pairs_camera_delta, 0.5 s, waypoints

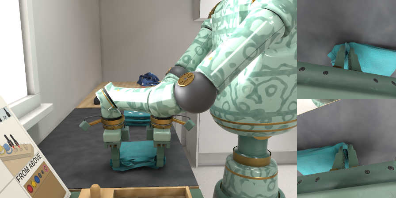R 35 195 864, -3 96 29, 0 29 -96, 10. L -100 196 863, 4 96 29, 0 -29 96, 11. Base. Camera 1180, -1 -98 -20

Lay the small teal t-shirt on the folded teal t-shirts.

R: position x=+0 y=+1 z=+5 rotation rx=+0.0 ry=+0.1 rz=-0.5 grip=-3 | L: position x=+1 y=+0 z=+5 rotation rx=+0.1 ry=-0.1 rz=+0.2 grip=-3 | base forward=+0 left=+0 turn_left=+0.0
